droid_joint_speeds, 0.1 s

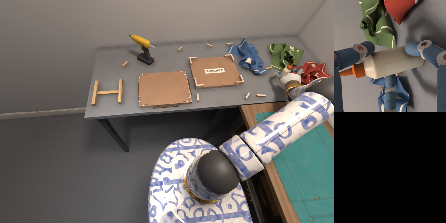R joints 66 62 13 80 133 30 49, 545 -579 54, 79 -47 -39, -4 59 -80, 52, tips 0 -33 146, 28 16 146, -32 18 146. Torso joints 515. Base. Head -6 60. Camera 7 144 702, 49 -5 -87, -10 -100 0

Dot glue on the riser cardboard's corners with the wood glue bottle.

[0.10, -0.34, -0.07, 0.58, 0.13, 0.25, -0.16, 0.47, 0.000, 0.000, 0.000, 0.000, 0.000, 0.000, 0.017, -0.005, 0.008, 0.000, 0.000, 0.000, 0.00, 0.00, 0.00]
